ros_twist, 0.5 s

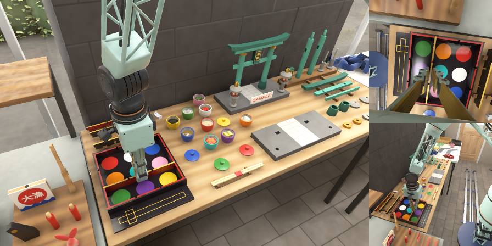R 261 -717 842, 0 0 -100, 0 -100 0, 12. Base. Camera 349 -229 1468, -33 -68 -66, -90 43 1

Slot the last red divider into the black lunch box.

twist: {linear: {x: -0.002, y: -0.005, z: 0.029}, angular: {x: 0.00, y: 0.00, z: 0.00}}
gripper: {position: 0.020}
cmd_vel: {linear: {x: 0.000, y: 0.000}, angular: {z: 0.000}}
